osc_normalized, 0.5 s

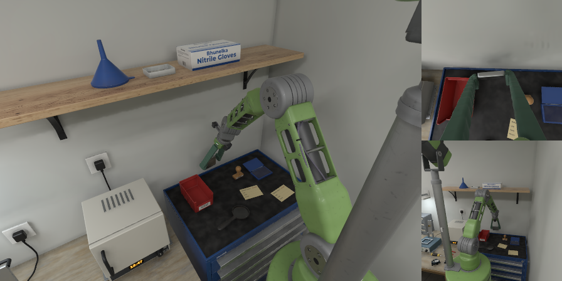R 776 -60 135, 46 7 -89, 16 -99 1, 87. Camera -42 421 902, 72 -42 -55, -53 -85 -3

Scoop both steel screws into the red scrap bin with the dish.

[-0.254, 0.364, 0.073, 0.011, 0.005, 0.530, 0.00]
